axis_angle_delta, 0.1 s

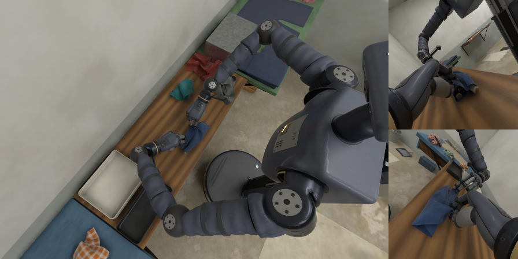R 454 3 46, 1 25 -97, 2 97 25, 0, tips 17 45 121, 24 57 125, 6 54 124, -10 43 56, -22 42 51. L 453 123 51, -28 -52 -81, 39 71 -59, 0, tips 15 -44 122, 24 -55 125, 6 -55 124, -10 -42 56, -22 -41 51. Base. Camera 311 347 876, 14 -35 -92, -85 -52 7

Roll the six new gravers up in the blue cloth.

right position: -0.8 -0.1 1.1; rotation: 0.99 0.14 0.00 1.5; gripper: 0.0; thumb: 0.0 1.4 -0.6; index: -0.2 -1.0 -0.4; middle: 0.0 -0.7 -0.4; little: 0.0 0.0 0.0
left position: -0.7 0.2 1.0; rotation: 0.34 -0.25 0.91 1.7; gripper: 0.0; thumb: 0.2 -1.4 -0.6; index: -0.2 0.9 -0.3; middle: 0.0 0.8 -0.4; ring: 0.0 0.0 0.0; little: 0.0 0.0 0.0
base: 0.0 0.0 0.0
